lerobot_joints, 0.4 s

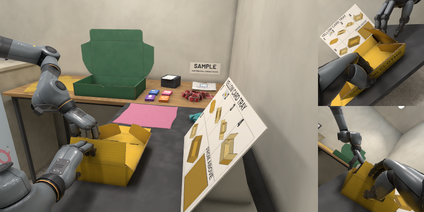R joints 9 12 7 98 95 -80 -70, 534 -105 74, 18 74 -64, 18 62 77, 43, tips 17 17 124, 26 76 125, 6 77 125, -15 77 121. L joints 50 59 -81 123 17 -56 77, 509 57 36, 7 -3 -100, -93 35 -8, 0, tips 17 -39 123, 24 -53 124, 6 -52 123, -13 -50 120. Torso joints 633. Base. Camera 721 -630 444, 7 93 -35, 100 -7 1
{"right_j1.pos": 8.8, "right_j2.pos": 12.0, "right_j3.pos": 7.4, "right_j4.pos": 97.9, "right_j5.pos": 95.0, "right_j6.pos": -80.1, "right_j7.pos": -70.3, "right_grip.pos": 45, "right_thumb_x.pos": 17.0, "right_thumb_y.pos": 16.7, "right_thumb_z.pos": 123.6, "right_index_x.pos": 26.2, "right_index_y.pos": 76.2, "right_index_z.pos": 124.8, "right_middle_x.pos": 5.6, "right_middle_y.pos": 77.1, "right_middle_z.pos": 124.9, "right_ring_x.pos": -15.3, "right_ring_y.pos": 77.2, "right_ring_z.pos": 120.8, "left_j1.pos": 50.3, "left_j2.pos": 59.4, "left_j3.pos": -81.4, "left_j4.pos": 123.5, "left_j5.pos": 16.9, "left_j6.pos": -56.1, "left_j7.pos": 76.7, "left_grip.pos": 0, "left_thumb_x.pos": 17.1, "left_thumb_y.pos": -38.6, "left_thumb_z.pos": 122.9, "left_index_x.pos": 24.1, "left_index_y.pos": -53.3, "left_index_z.pos": 123.9, "left_middle_x.pos": 5.6, "left_middle_y.pos": -52.1, "left_middle_z.pos": 123.0, "left_ring_x.pos": -12.8, "left_ring_y.pos": -49.8, "left_ring_z.pos": 120.0, "t1.pos": 632.9, "forward.pos": 0.0, "left.pos": 0.0, "turn_left.pos": 0.0}

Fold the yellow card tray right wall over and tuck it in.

{"right_j1.pos": 8.9, "right_j2.pos": 12.0, "right_j3.pos": 7.2, "right_j4.pos": 97.8, "right_j5.pos": 94.8, "right_j6.pos": -79.9, "right_j7.pos": -70.3, "right_grip.pos": 48, "right_thumb_x.pos": 17.0, "right_thumb_y.pos": 16.5, "right_thumb_z.pos": 123.6, "right_index_x.pos": 27.3, "right_index_y.pos": 82.0, "right_index_z.pos": 125.2, "right_middle_x.pos": 5.6, "right_middle_y.pos": 77.1, "right_middle_z.pos": 124.2, "right_ring_x.pos": -15.6, "right_ring_y.pos": 77.0, "right_ring_z.pos": 120.8, "left_j1.pos": 50.1, "left_j2.pos": 59.3, "left_j3.pos": -81.6, "left_j4.pos": 122.9, "left_j5.pos": 17.3, "left_j6.pos": -55.6, "left_j7.pos": 76.5, "left_grip.pos": 0, "left_thumb_x.pos": 20.0, "left_thumb_y.pos": -61.8, "left_thumb_z.pos": 112.9, "left_index_x.pos": 23.0, "left_index_y.pos": -38.0, "left_index_z.pos": 116.9, "left_middle_x.pos": 5.6, "left_middle_y.pos": -47.1, "left_middle_z.pos": 120.6, "left_ring_x.pos": -13.0, "left_ring_y.pos": -47.9, "left_ring_z.pos": 118.9, "t1.pos": 632.7, "forward.pos": 0.0, "left.pos": 0.0, "turn_left.pos": 0.0}
